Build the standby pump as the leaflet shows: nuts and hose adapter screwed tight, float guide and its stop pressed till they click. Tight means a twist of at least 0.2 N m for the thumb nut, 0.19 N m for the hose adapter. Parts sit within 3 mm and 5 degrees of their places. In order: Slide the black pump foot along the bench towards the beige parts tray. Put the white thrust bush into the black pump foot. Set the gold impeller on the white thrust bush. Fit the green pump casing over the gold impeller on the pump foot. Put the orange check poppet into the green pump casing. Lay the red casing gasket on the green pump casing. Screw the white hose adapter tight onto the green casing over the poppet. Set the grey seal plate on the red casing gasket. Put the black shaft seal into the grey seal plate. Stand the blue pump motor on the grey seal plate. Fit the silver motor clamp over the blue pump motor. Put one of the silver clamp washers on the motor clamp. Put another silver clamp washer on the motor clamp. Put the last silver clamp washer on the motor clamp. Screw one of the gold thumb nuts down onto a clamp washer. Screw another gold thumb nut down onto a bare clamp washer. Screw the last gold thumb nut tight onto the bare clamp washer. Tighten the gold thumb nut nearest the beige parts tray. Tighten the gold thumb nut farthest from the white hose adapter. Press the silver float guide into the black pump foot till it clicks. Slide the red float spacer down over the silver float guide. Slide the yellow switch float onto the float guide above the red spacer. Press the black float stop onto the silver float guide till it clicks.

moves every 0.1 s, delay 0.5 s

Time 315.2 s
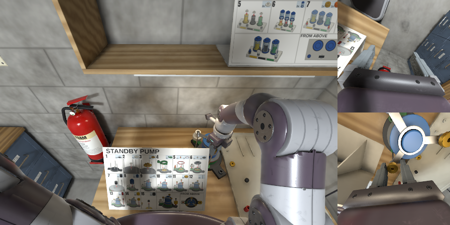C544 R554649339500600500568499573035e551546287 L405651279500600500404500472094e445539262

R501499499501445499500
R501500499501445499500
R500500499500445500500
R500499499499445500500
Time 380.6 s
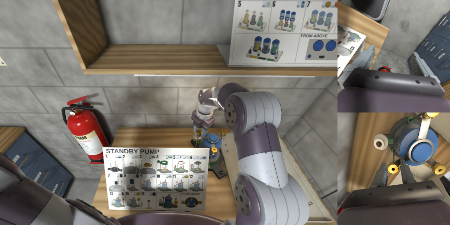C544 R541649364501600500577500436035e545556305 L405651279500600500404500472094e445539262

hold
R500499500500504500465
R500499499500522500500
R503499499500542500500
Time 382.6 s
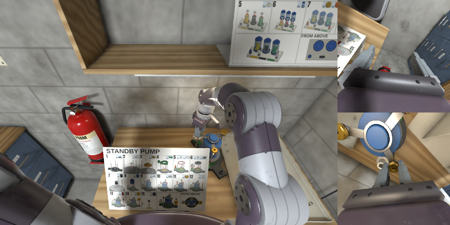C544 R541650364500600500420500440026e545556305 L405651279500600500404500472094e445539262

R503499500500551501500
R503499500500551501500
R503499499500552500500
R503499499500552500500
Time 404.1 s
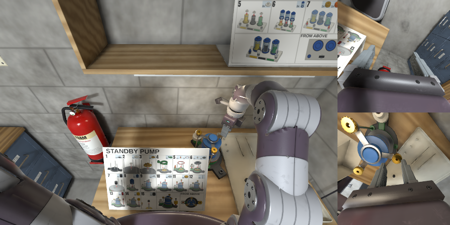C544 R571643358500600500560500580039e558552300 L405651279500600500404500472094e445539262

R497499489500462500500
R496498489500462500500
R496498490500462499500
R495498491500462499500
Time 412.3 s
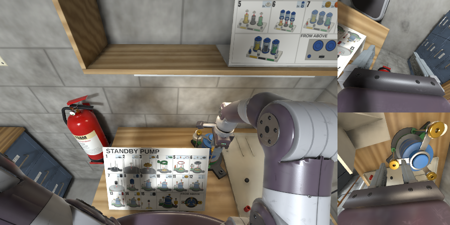C544 R554644337499600501508499600039e551544282 L405651279500600500404500472094e445539262

R548497472e510496489
R548500472e511500491
R548502472e512501494
R547505471498501498500e515502498
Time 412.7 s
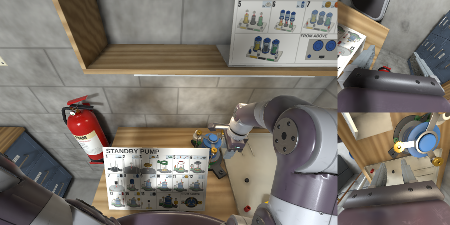C544 R567642329499600501508499600039e555541275 L405651279500600500404500472094e445539262

R547508472e518503501
R547511472e521505503
R547513472e524507503
R546513472e526508502
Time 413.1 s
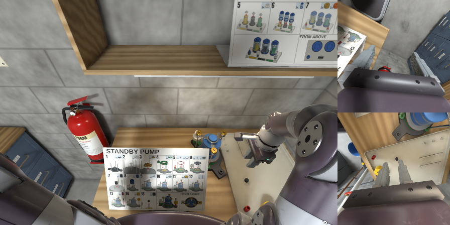C544 R587641318498600502508498600026e559541271 L405651279500600500404500472094e445540262

R546511472499500498500e527509500
R545508472e527509498
R542506474e526510497
R533505479e521509497
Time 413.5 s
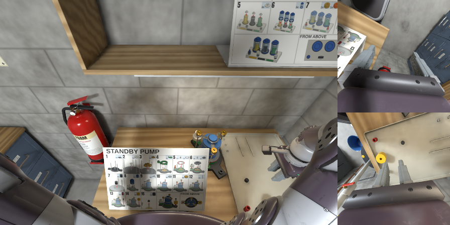C544 R607645305498600501509499600026e569543272 L405651279500600500404500472094e445540262

R523503485e514507497
R513501492e508504499
R505500497e503501500
Re500500501
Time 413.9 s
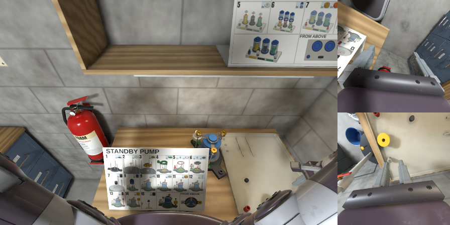C544 R626649294499600501509499600026e581547271 L405651279500600500404500472094e445540262

hold
hold
hold
hold
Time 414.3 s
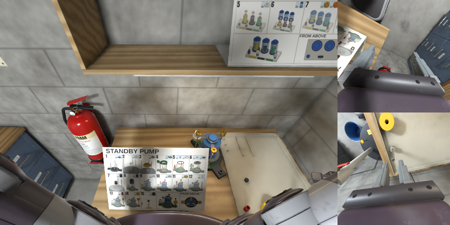C544 R634650288499600501509500600026e585549270 L405651279500600500404500472094e445540262

R499499501
hold
hold
R499500500
R496504500
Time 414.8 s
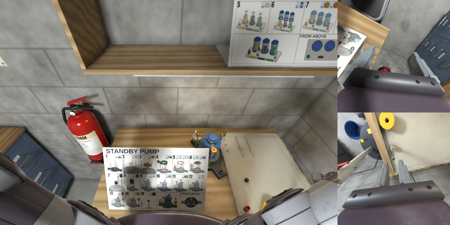C544 R634651288500600500509500600026e585549270 L405651279500600500404500472094e445540262

R494509500
R495514500
R497518500
R498520500
R499520500
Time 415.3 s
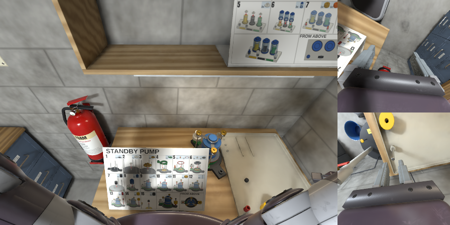C544 R634651288500600500509500600026e585549270 L405651279500600500404500472094e445540262

R500517500
R500511500
R499505500
hold
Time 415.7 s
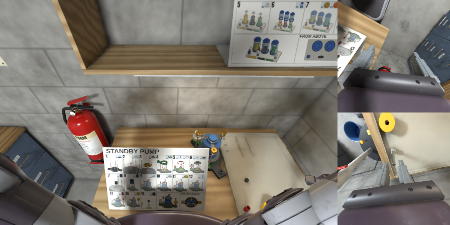C544 R632658288500600500509500600026e588552272 L405651279500600500404500472094e445540262

hold
R500499500500500500474
hold
hold
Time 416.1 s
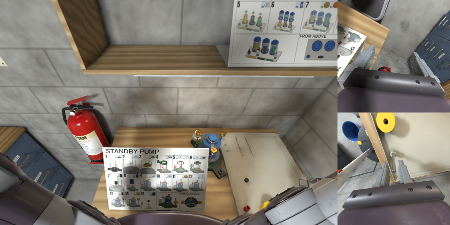C544 R632664289500600500509500600026e590554273 L405651279500600500404500472094e445540262

R499500500
hold
hold
R500491500
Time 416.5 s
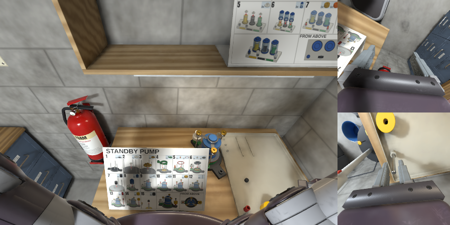C544 R632664289500600500509500600009e590554273 L405651279500600500404500472094e445540262

R500481500
R499473500
R498470501
R493478504
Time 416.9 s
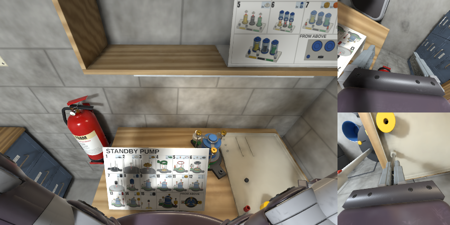C544 R632664289500600500509500600009e590554273 L405651279500600500404500472094e445540262

R487489508
R476495515
R466497522
R458498527500499500500
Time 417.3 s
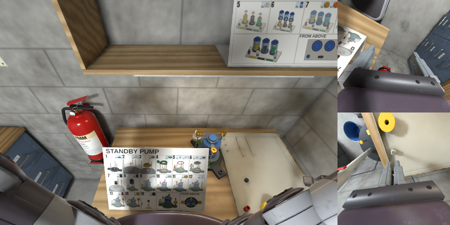C544 R632654289500600500509500600009e585550271 L405651279500600500404500472094e445540262

R453499529
R451499529501498501500
R451500530
R452500530501498502500
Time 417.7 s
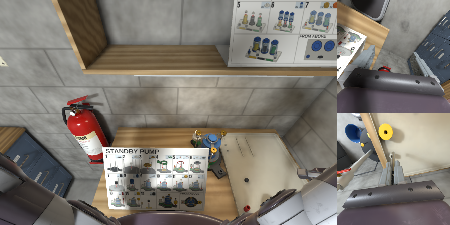C544 R623651295500600500509500600009e577546272 L405651279500600500404500472094e445540262

R452500530
R452500531501499501500
R453501531501498501500
R455503530
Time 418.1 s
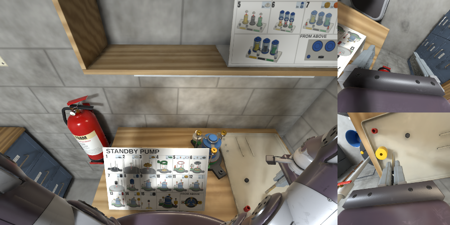C544 R603651307501600499507500600009e567544275 L405651279500600500404500472094e445540262

R459505527
R469505520
R480504513
R490502506
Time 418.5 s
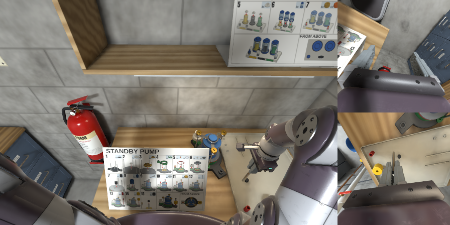C544 R583652320502600499504501600009e560544279 L405651279500600500404500472094e445540262

R497500502500500501500
hold
hold
hold
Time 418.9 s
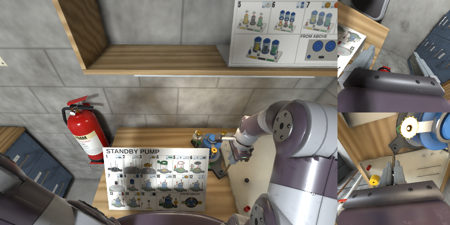C544 R569654329501600500504500600009e557545284 L405651279500600500404500472094e445540262

hold
hold
R501499499
hold
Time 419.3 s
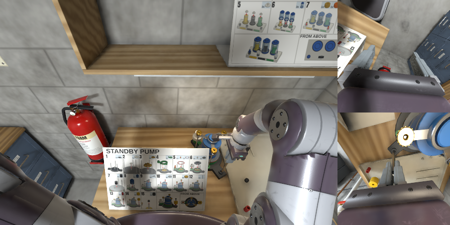C544 R569654330500600500504500600009e556546285 L405651279500600500404500472094e445540262

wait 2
R500501500
R499503501
R499504501
R499504501
R499505500
R500505500
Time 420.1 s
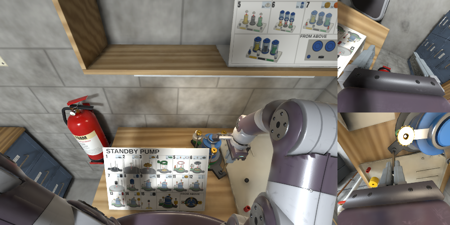C544 R569654330500600500504500600009e556546285 L405651279500600500404500472094e445540262

R500505499
R501505499
R501505499
R500505500
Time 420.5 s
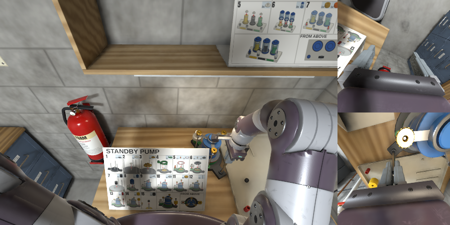C544 R568657330500600500504500600009e557547287 L405651279500600500404500472094e445540262

R500504499
R500502499
R500499499
hold
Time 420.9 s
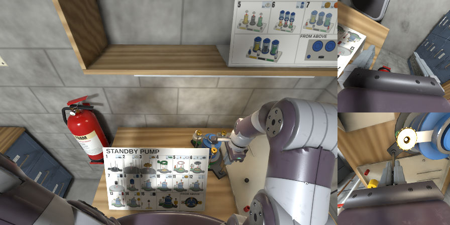C544 R568659330500600500504500600009e557548289 L405651279500600500404500472094e445540262

R501500500
hold
hold
hold
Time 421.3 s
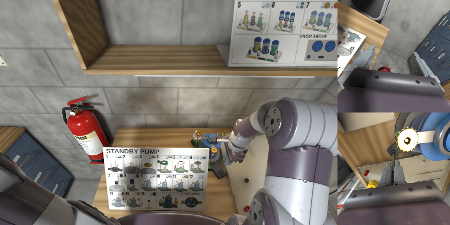C544 R568660330500600500504500600009e557548289 L405651279500600500404500472094e445540262

hold
R500501500
R500502500
R501503499
R501504499
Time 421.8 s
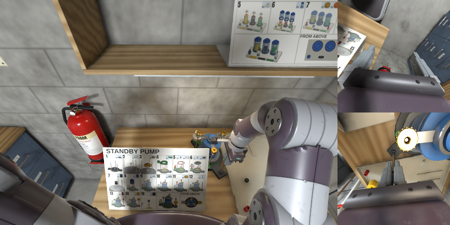C544 R568660330500600500504500600009e557548289 L405651279500600500404500472094e445540262

R501506500
R500507500
R501507499
R501508499
R501509499
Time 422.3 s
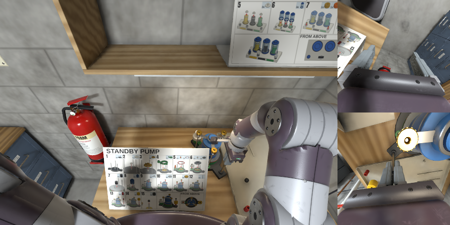C544 R568660331500600500504500600009e558548289 L405651279500600500404500472094e445540262

R501509499
R501508499
R501508499
hold
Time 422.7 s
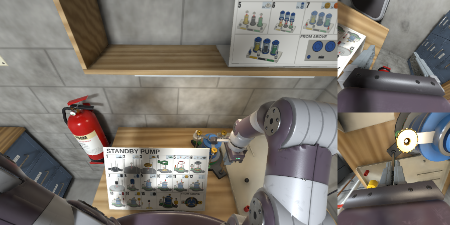C544 R568660331500600500504500600010e558548290 L405651279500600500404500472094e446540263

hold
hold
R501503499
R501500499
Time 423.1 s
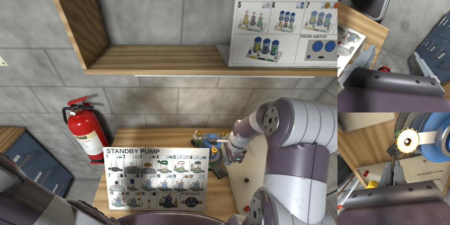C544 R568661331500600499504501600010e558549291 L405651279500600500404500472094e446540262

R501498499
R501495499
hold
hold
hold
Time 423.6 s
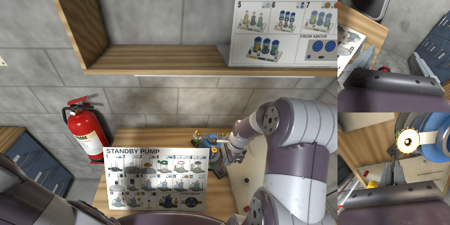C544 R568661331500600500504500600009e558549290 L405651279500600500404500472094e445540262

R500499498500500500500
hold
hold
hold
R500499499
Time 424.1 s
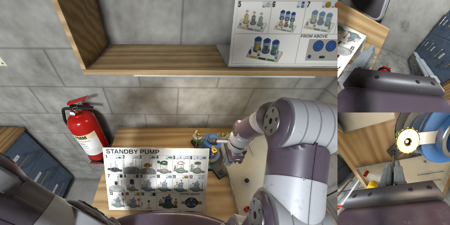C544 R568661330500600499504501600009e557549290 L405651278500600500404500472094e445540262

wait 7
R500499499500500500517
hold
hold
hold
R500499500
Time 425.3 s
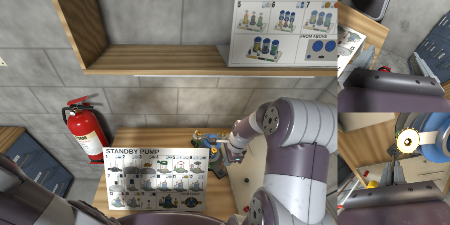C544 R568661330500600499504501600009e557549290 L405651279500600500404500472094e445540262

R501491500501500500500
R501480499
R501474497
R501474496
R504480489
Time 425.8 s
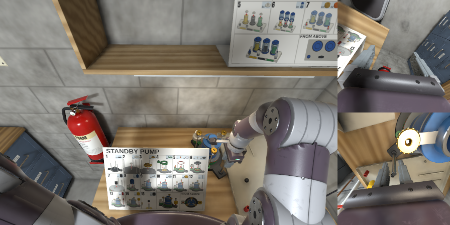C544 R568661330500600499504501600026e557549290 L405651279500600500404500472094e445540262

R509486480500499500504
R515497469
R519509460
R519521458499499500500e507499492
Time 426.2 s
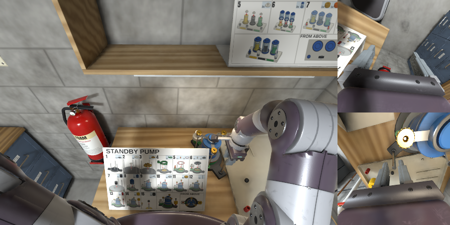C544 R568653330500600500504500600026e556544283 L405651279500600500404500472094e445540262

R518529460e513501503 Le498499501
R517535463499499499500e518507509
R516538465500499499500e522513511
R515536467500499499500e524514511
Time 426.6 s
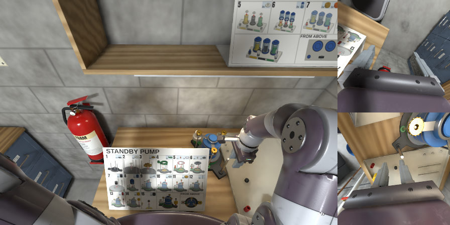C544 R573649320500600501503499600030e556542274 L405651279500600500404500472094e445540262

R514532468499499499500e527516511
R510525475
R507517483
R504508491
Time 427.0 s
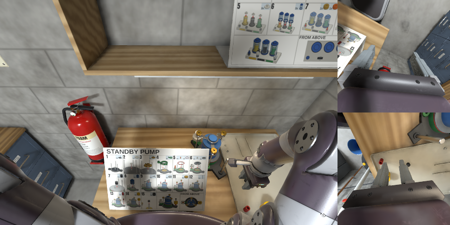C544 R580663303499600501501499600030e563545277 L405652279500600500404500472094e445540262

hold
hold
hold
R500505500
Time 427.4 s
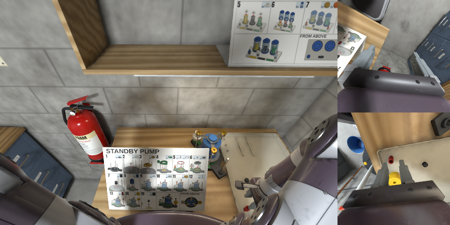C544 R584675292499600501500499600030e573550279 L405651279500600500404500472094e445540262

R500511500
R500516501500500499500
R500517501
R500515500
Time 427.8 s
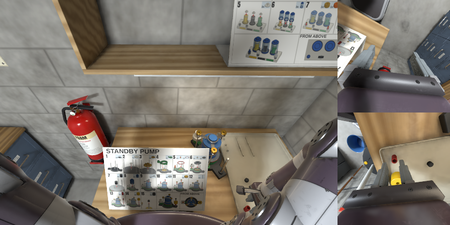C544 R585676290499600501500499600030e573551279 L405651279500600500404500472094e445540262

R500511500
R500505500
hold
hold
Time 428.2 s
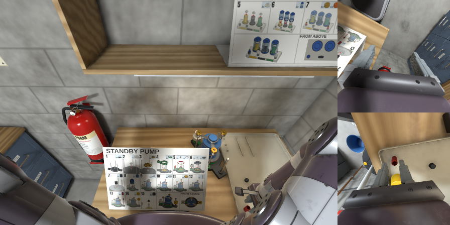C544 R585681291500600500500500600030e577556284 L405651279500600500404500472094e445540262

R500499500500500500470
hold
hold
hold
